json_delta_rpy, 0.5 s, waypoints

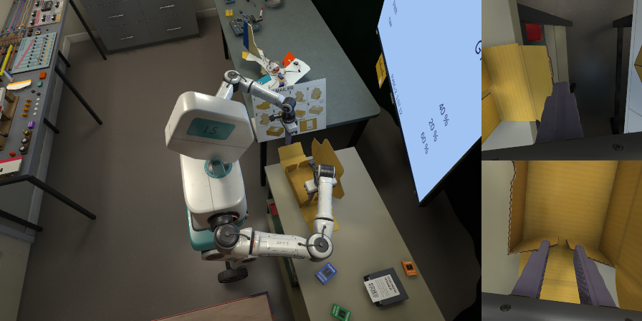R 477 -51 76, 1 3 -100, 100 7 1, 35. L 450 292 51, 1 -20 -98, -7 98 -20, 0. Base. Camera 106 -502 1303, 5 51 -86, 98 -20 -7

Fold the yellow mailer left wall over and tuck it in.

{"right": {"position": {"x": -1.2, "y": -2.6, "z": -13.0}, "rotation": {"roll": -0.5, "pitch": 0.6, "yaw": 0.0}, "grip": 0.30}, "left": {"position": {"x": 5.6, "y": -56.8, "z": 22.4}, "rotation": {"roll": -18.4, "pitch": -1.5, "yaw": 0.3}, "grip": 0.16}, "base": {"forward": 0.1, "left": 0.1, "turn_left": 0.0}}
